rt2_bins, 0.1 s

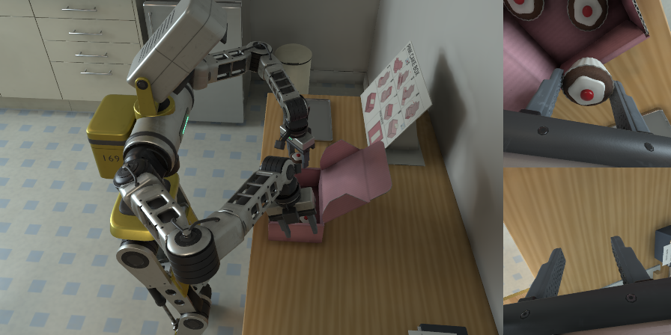R 425 -204 233, 31 0 -95, 95 1 31, 57. L 420 180 127, 10 9 -99, -66 75 0, 56. Base. Camera 377 -956 1140, -7 73 -68, 100 9 -1

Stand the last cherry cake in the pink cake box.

0 128 128 128 128 128 128 124 136 113 128 128 128 128 133 128 128 128
